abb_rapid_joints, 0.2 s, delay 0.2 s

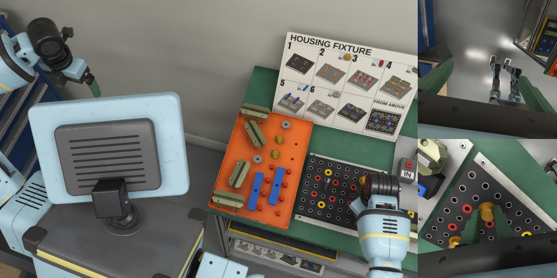R joints 120 86 -91 98 90 -90 -43, 427 -547 59, 0 0 -100, -82 58 0, 23. L joints 7 134 51 99 135 -100 41, 414 293 362, 0 0 -100, 0 -100 0, 110. Torso joints 387. Base. Camera -37 -343 1294, 40 22 -89, 35 -93 -8
T_ROB_R: MoveAbsJ [119.7,86.0,-91.4,98.2,89.9,-89.9,-42.6], vmax, fine, tool0;
T_ROB_R: g_MoveTo 22.8;
T_ROB_L: MoveAbsJ [7.3,134.4,50.8,99.2,134.5,-100.3,41.4], vmax, fine, tool0;
T_ROB_L: g_MoveTo 110.0;
Set_torso [386.8];
Set_base [0.0,0.0,0.0];

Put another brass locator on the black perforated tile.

T_ROB_R: MoveAbsJ [119.3,86.2,-91.5,98.6,89.9,-88.9,-42.4], vmax, fine, tool0;
T_ROB_R: g_MoveTo 0.0;
Set_base [0.1,0.2,0.0];
